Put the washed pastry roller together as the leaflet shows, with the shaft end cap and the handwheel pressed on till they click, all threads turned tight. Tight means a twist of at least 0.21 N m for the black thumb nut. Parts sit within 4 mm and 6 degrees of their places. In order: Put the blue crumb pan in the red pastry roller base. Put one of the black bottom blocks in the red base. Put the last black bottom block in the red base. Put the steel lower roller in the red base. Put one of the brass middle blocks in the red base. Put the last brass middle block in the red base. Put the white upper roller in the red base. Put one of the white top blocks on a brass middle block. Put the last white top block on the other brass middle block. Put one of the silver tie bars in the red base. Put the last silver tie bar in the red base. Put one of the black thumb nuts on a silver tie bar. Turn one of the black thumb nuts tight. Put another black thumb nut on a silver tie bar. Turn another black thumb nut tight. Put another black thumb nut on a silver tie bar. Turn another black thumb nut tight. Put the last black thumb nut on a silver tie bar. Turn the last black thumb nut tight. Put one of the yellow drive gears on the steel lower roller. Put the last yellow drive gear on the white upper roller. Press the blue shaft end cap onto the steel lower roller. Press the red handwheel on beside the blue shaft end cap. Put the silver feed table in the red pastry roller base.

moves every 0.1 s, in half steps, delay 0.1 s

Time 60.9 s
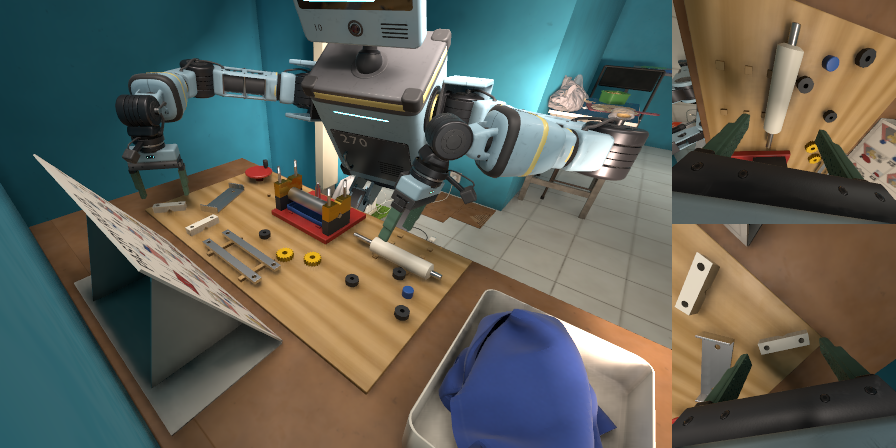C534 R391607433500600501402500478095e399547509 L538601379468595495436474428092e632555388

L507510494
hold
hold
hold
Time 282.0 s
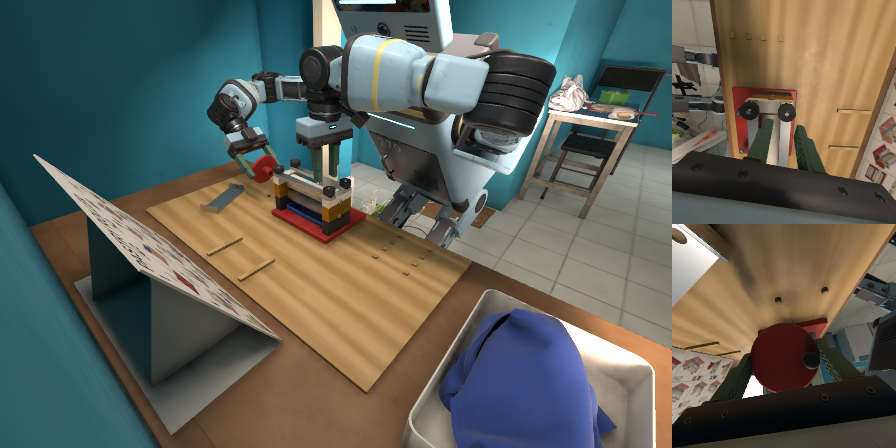C534 R457597450561558446565502576085e442563554 L496579405500600499427500432030e560527363

R514492478489502484500 L478512516499480502500
R510498487496502494500 L489510506500492500500
R507498494499500497500 L497506501
hold
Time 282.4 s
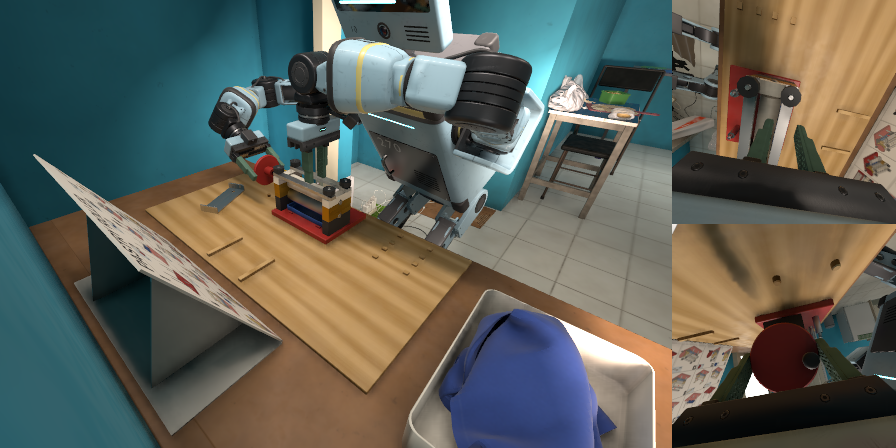C534 R459596447564551442566501575085e442565553 L492581407500600499433499425030e557527365

R500500500500500500500
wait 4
L501500498
hold
hold
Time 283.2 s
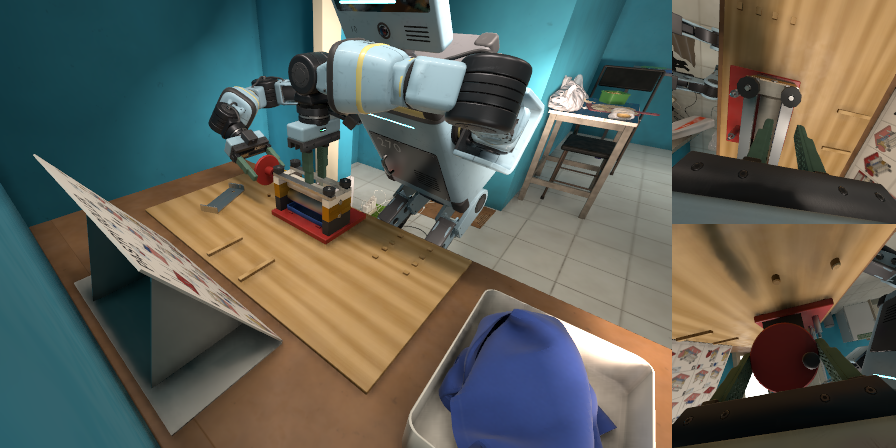C534 R459596447564551443566501575085e442565553 L492581407500600499433499426030e557527365

hold
R502500501501500503500 L500502500
R504498500503500503500 L500504500
R505498498503502503500 L499508502
R507498494 L499510502
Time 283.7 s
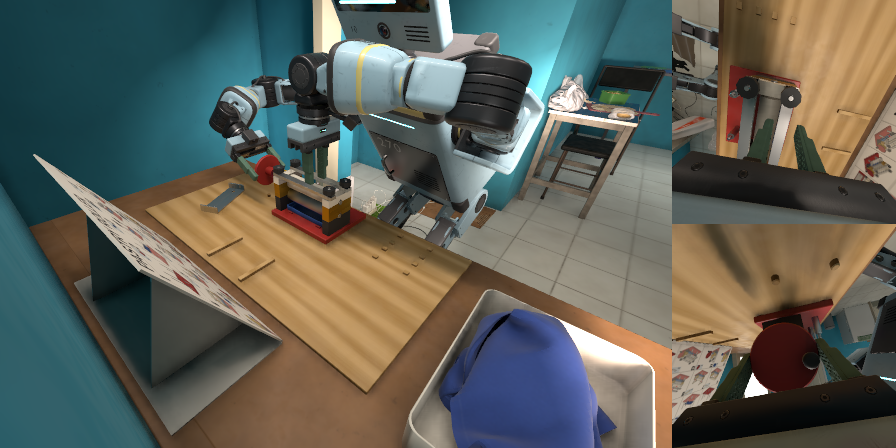C534 R459596447564552443566501575085e442565553 L492581407500600499433499426030e557527365

R508500492502500501500 L497510501501498503500
R508500492 L497510501
R508500492 L499510502
R509500493 L499510502
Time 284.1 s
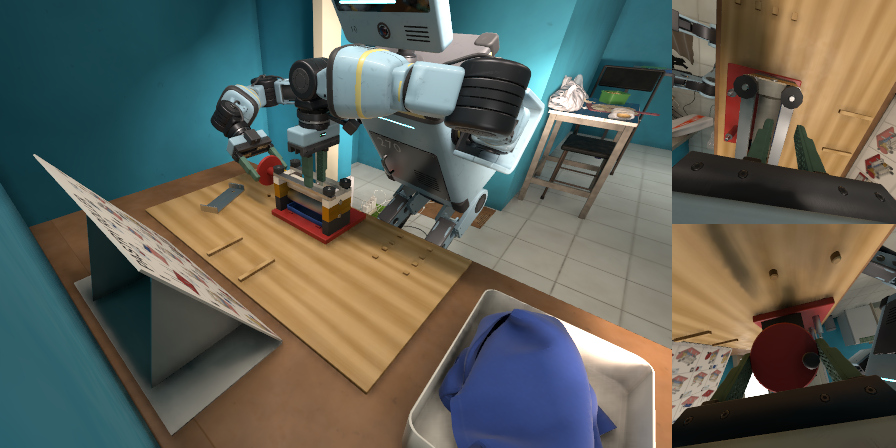C534 R461596445563553443567500575085e442564551 L492584407499600499434499425030e557529365

R509500493 L500510500
R508500492 L500512500
R508500492 L500510500
R508500492 L500510500e500500500
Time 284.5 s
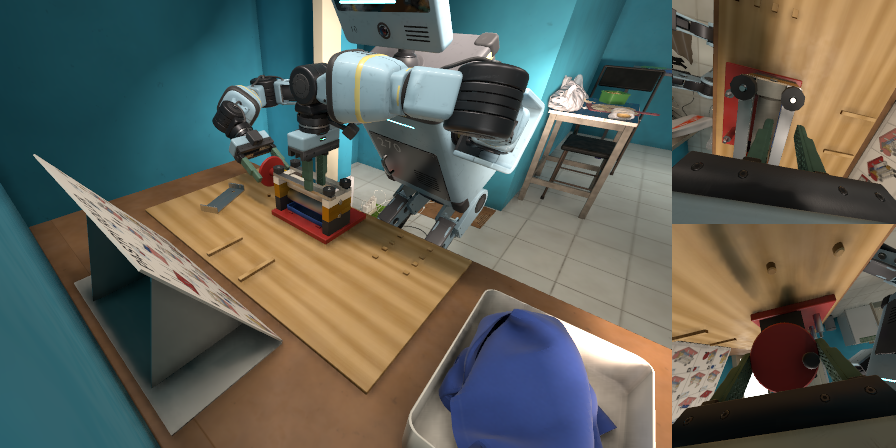C534 R463596444563553443567500575085e441564550 L492586407499600499434499425030e556530364

R509500493 L500510500e498494504
R509500493 L500508500e500500500
R507500494 L500506500
R507500494
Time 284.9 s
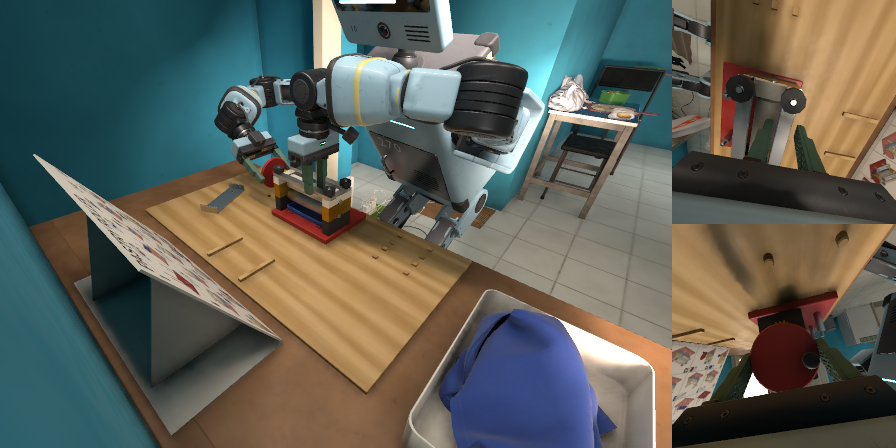C534 R465596442563553443567501574085e441564549 L492588407499600499434499425030e556530364

hold
R503500497
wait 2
L501500498500502500477
hold
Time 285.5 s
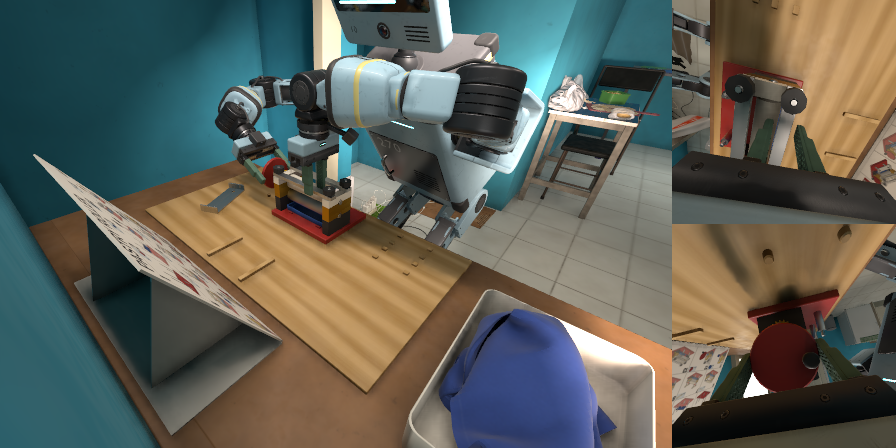C534 R465596442563553443567501574085e441564549 L492589407499600499434499425030e556530364

hold
hold
R506500496
R507500494
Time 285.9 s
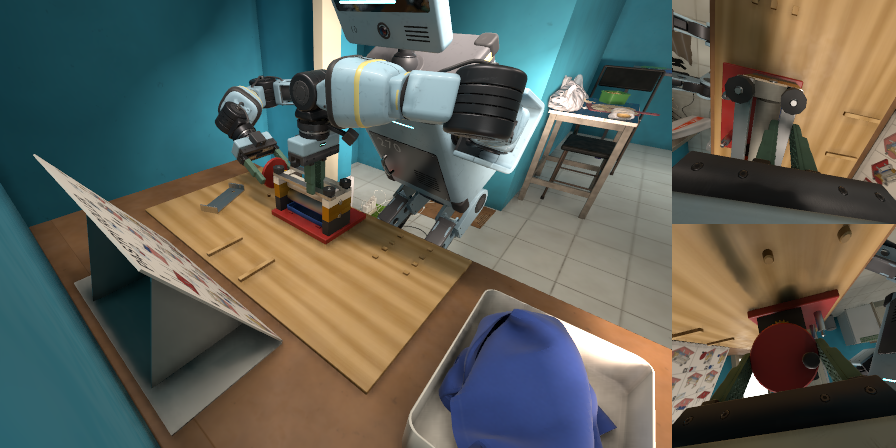C534 R465596442563553443567501574085e441564549 L492589407499600499433499426017e556530364

R509500493
R510500491
R514498489
R516498487
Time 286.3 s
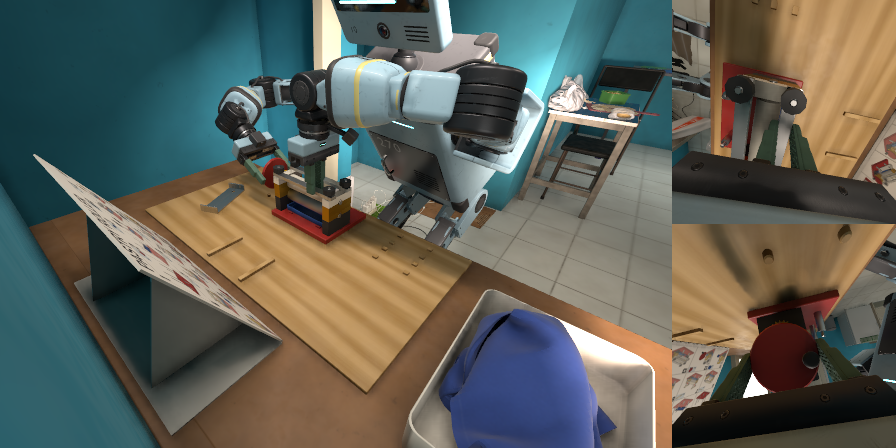C534 R465596442563554443567501575085e441564548 L492589407499600499433499426017e556530364

R519500486
R521500483
R521500481
R524500480
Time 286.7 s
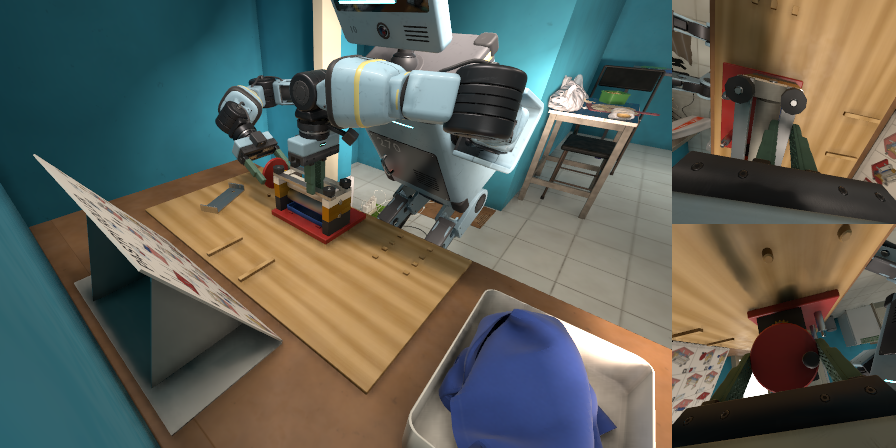C534 R465596441562554444567500574085e441564548 L492589407499600499433499426017e557530364

R503500499 L502500496
hold
hold
hold
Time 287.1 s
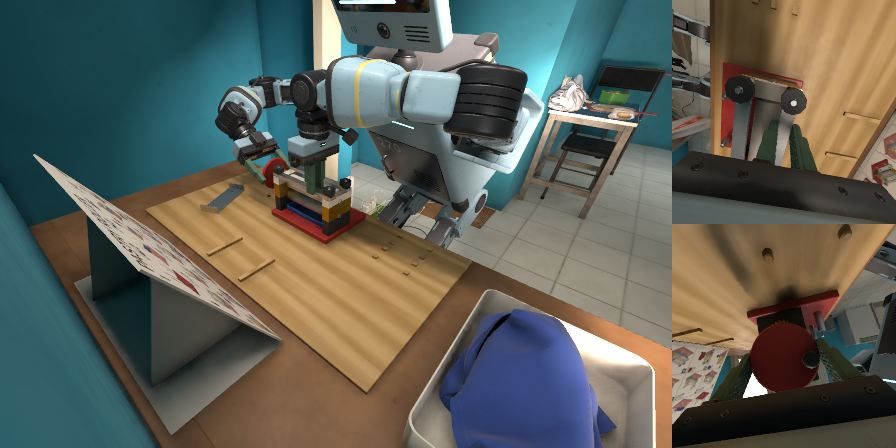C534 R466596441563554444566500575085e441564548 L492589407499600500433499426017e556530364

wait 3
R500500500
R497500501
R494500504
R493500506
R493500506
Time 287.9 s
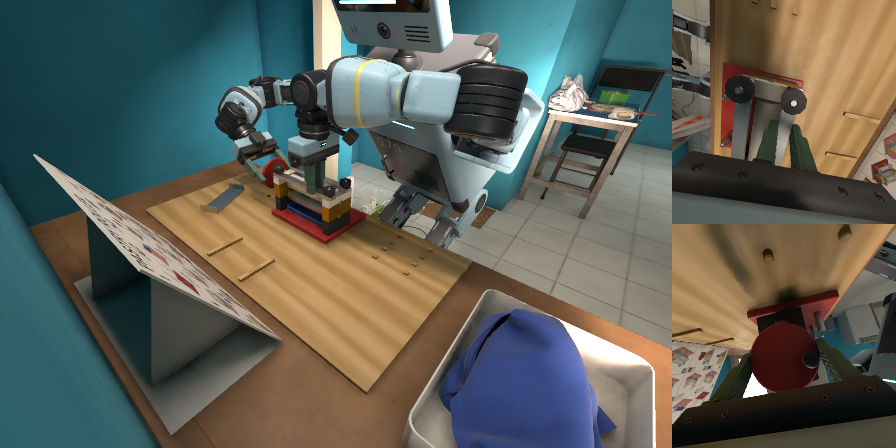C534 R465596442563553444566500575085e441564549 L492589407499600500433499426017e556530364

R493500506
R500500500500500500500 L500500500
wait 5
R500500500500500500513 L500500500500500500540
L500500500500500500540
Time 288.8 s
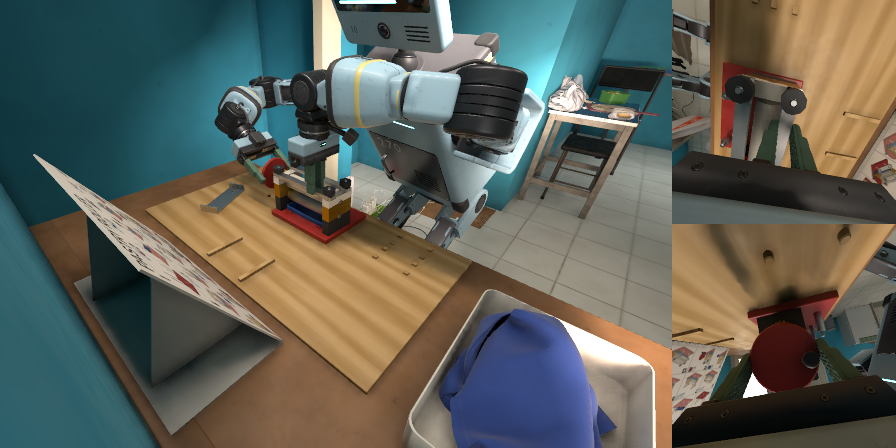C534 R465596442563553444566501575085e441564549 L492589407499600500433499425018e556530364

L500500500500500500540
L500500500500500500528
hold
hold
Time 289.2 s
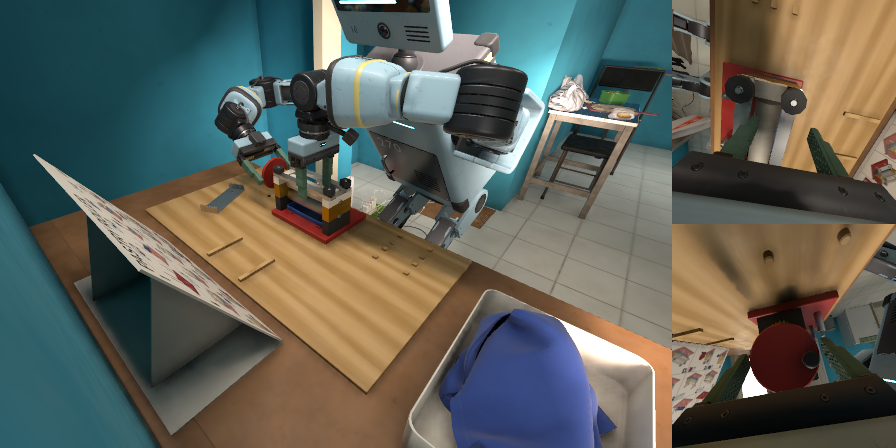C534 R465596442563553444566501575098e441564549 L492589407499600500433499425068e556530364

hold
R497498503 L500496500
R491496507 L500488500
R480494515501500503500 L503472499
R472494525502498505500 L503456497500502500500
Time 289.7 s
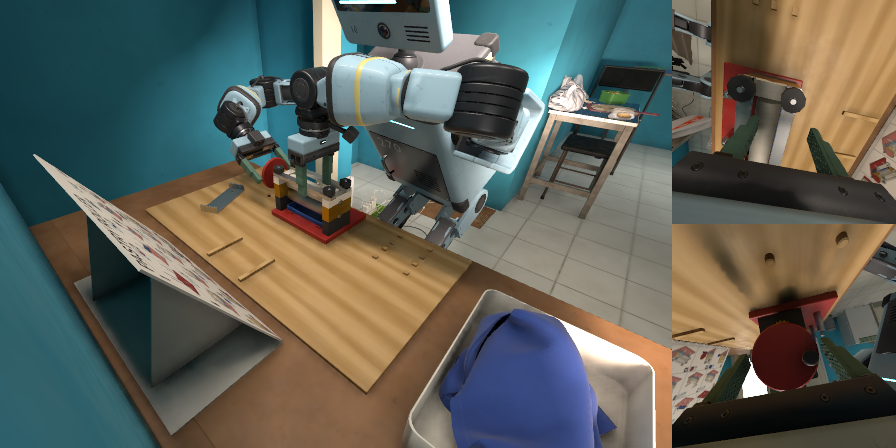C534 R463595444563554444566501575098e441564550 L492585407499600500433499425068e557529364

R462496532506494511500 L513448490500504500500
R454502535511492520500 L530448480500504500500
R452508531518488530500 L552462466500506500500
R452516529523482538500 L569478452500508500500e573494467
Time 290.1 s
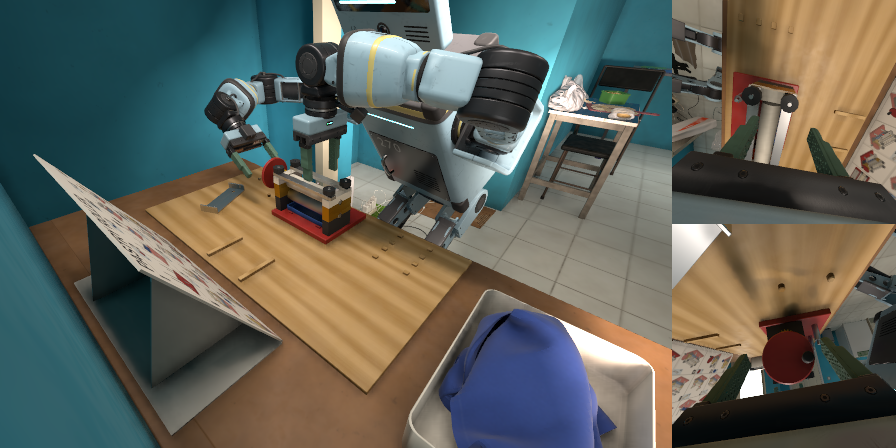C534 R455595450558564450563503578098e442562552 L497576404498600500431499427068e561526363

R451520527525480543500 L582492442501508498500e588504462
R449522526524480545500 L588498438499506497500e597514462
R449522528526480546500 L593500438498506499500e599522467
R449518528526480546500 L593500438500508500500e603526473
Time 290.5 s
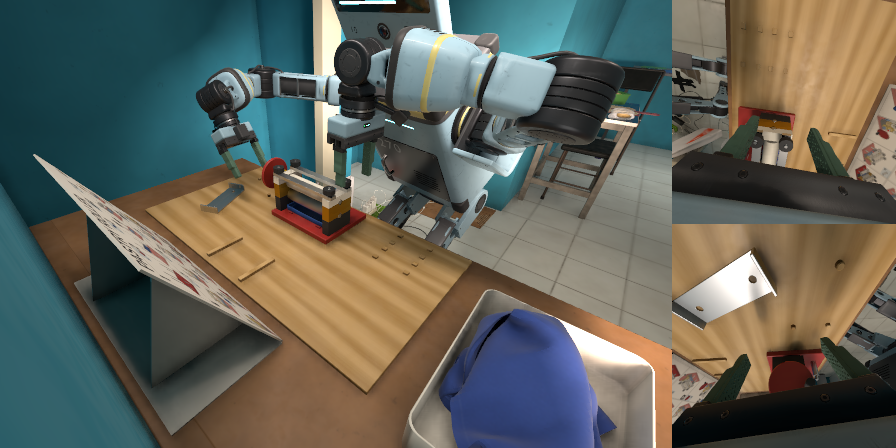C534 R443600456540587471549506587098e441556547 L515574391499600500427499431068e580527355

R449518526526480546500 L591502437501508498500e605528480
R452520525525482543500 L591502437499508497500
R458520521522484536500 L590502439499508497500
R469518517515488526500 L585504441498506499500
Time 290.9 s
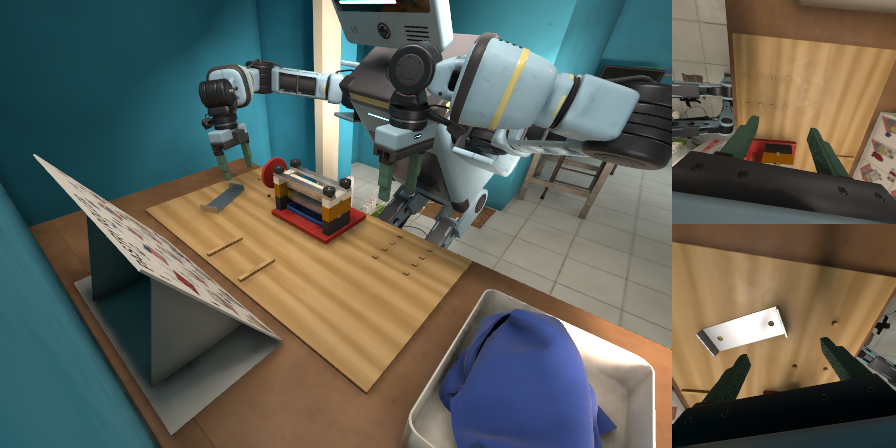C534 R432604463509599495533502594098e440550541 L538574376499600500423499437068e609536350

R478516510509492519500 L572508450500506500500
R489514506 L555512463
R497510503503498503500 L535512474499502497500
L517510486499502497500
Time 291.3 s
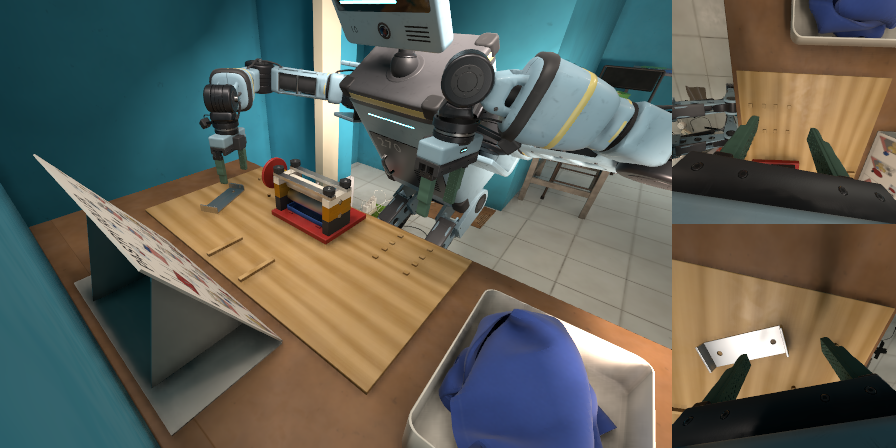C534 R429607465500600500529500596098e440550540 L551577367499600500421499439068e623543351

L506506496
hold
hold
L498500499
hold
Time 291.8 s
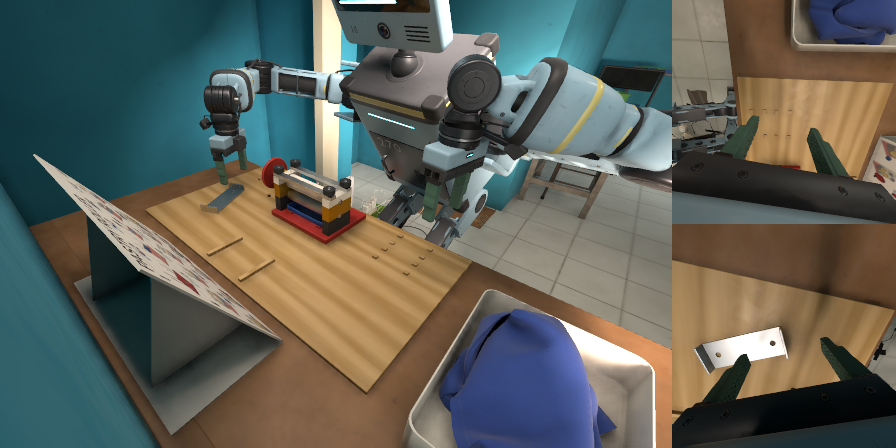C534 R429607465500600500529500596098e440550540 L552577367500600500420500440068e624544351

hold
L498500499
hold
hold
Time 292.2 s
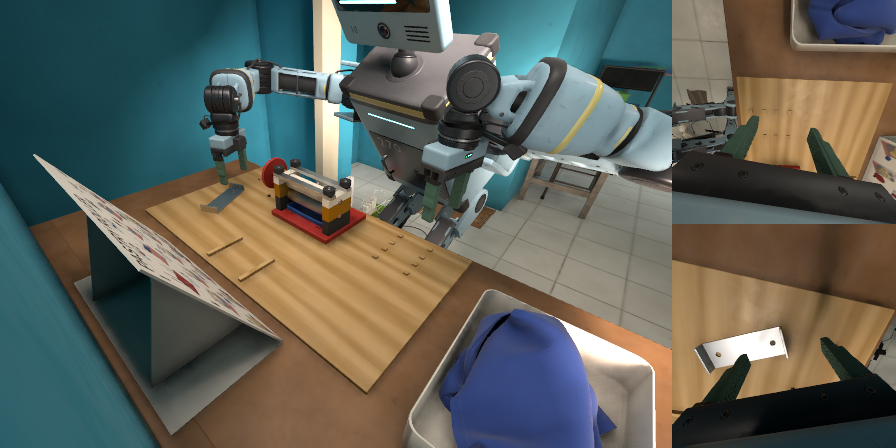C534 R429607464500600500529500596098e440550540 L551577366500600500420500439068e624544351

R500500500500500500460
R500500500500500500460
R500500500500500500460
R500500500500500500460
R500500500500500500460
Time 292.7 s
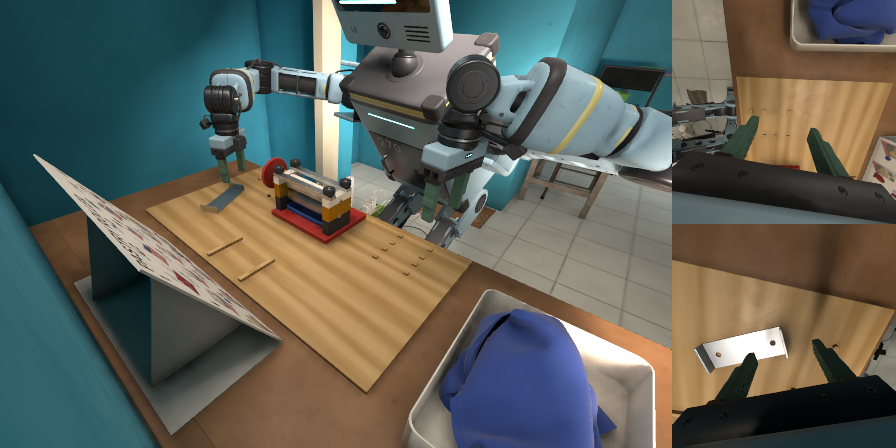C534 R429607464500600500529500596069e440550540 L551577366500600500420500439068e624544351

R500500500500500500465
hold
hold
hold
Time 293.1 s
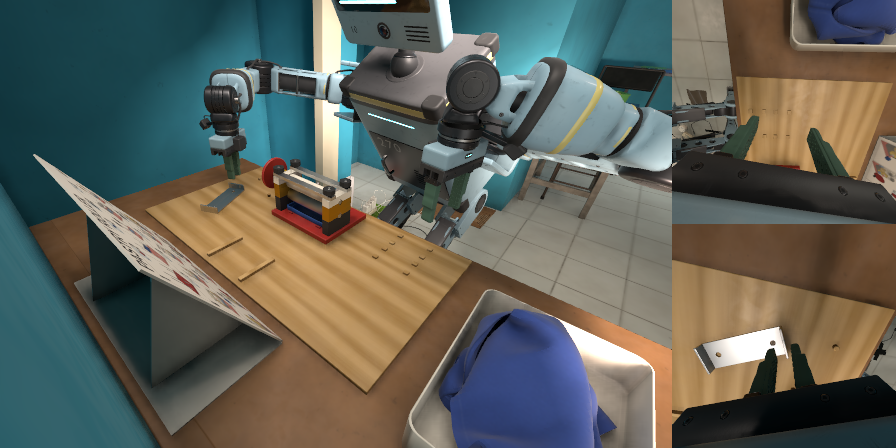C534 R429607464500600500529500596020e440550540 L551577366500600500420500439068e624544351

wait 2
R500502500
R500506500
R500516500
R503530499501500503500
R503536499
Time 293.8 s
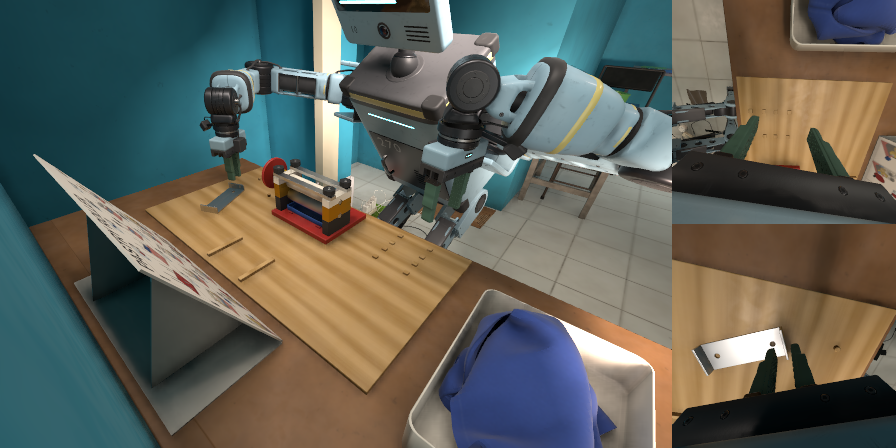C534 R429610465500600500529500596020e440552540 L551577366500600500420500439068e624544351

R500534500e499508497
R500524500e500500500
R500514500e500502500
hold
